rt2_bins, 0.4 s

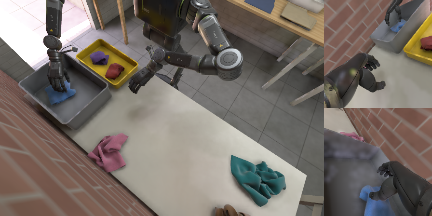R 609 -195 107, 20 19 -96, 71 65 28, 68, tips 15 6 125, 21 88 126, 4 88 125, -13 89 122, -28 90 109. L 374 139 148, 14 -6 -99, -91 38 -15, 50, tips 15 -14 124, 21 -79 125, 4 -79 125, -13 -80 122, -27 -82 110. Base. Camera 709 492 892, -38 -20 -90, -60 80 7

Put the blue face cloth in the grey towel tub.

0 133 128 133 122 134 94 63 128 127 128 128 129 128 128 129 128 129 129 128 128 129 127 128 128 128 128 128 128 122 128 128 128 128 128 128 128 128 128 128 128 128 128 128 128 128 128 128
